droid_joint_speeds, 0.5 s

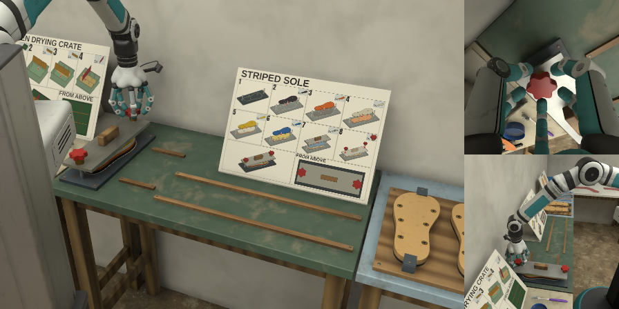R joints 9 67 65 0 47 -168, 718 -107 100, 0 0 -100, -93 37 0, 52, tips 0 -34 147, 32 -11 146, 20 28 146, -20 27 147, -32 -11 147. Torso joints 832. Base. Camera -644 -378 767, 85 -3 -52, -2 -100 1

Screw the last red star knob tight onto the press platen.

[0.00, -0.01, 0.01, -0.01, -0.02, 0.05, 0.75, 0.000, 0.016, 0.001, -0.010, 0.003, 0.000, -0.006, -0.008, 0.000, 0.006, -0.008, 0.000, 0.010, 0.003, 0.000, 0.000, 0.000, 0.000, 0.000]
